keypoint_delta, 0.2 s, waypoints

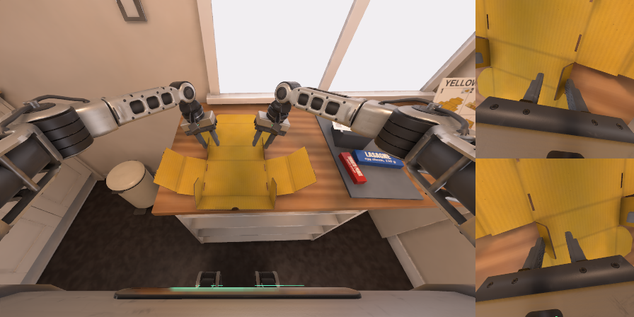R 89 448 422, -29 95 -9, -96 -29 0, 39. L -104 448 423, 29 95 -9, -96 29 0, 42. Base. Head 0 52. Camera 1308, 0 79 62, 100 0 0

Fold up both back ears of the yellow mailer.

R496504507533499490529514490 L503505507469498490473513490
